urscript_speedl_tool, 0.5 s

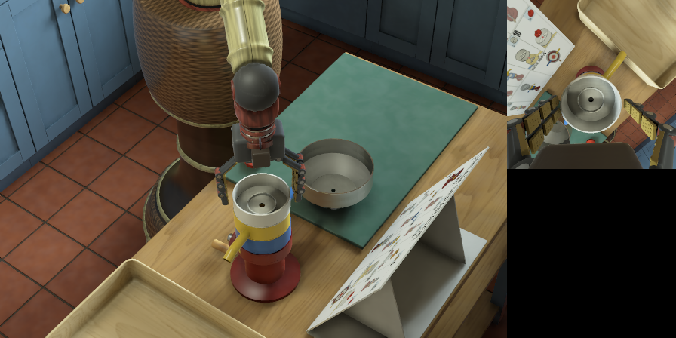R -35 1204 1108, 0 100 0, -99 0 -12, 126. Camera 1444, -3 71 70, 100 4 0

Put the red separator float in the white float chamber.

speedl(in_tool([-0.182, -0.011, -0.009, 0.00, 0.00, 0.00]), a=5)
rq_move(13)
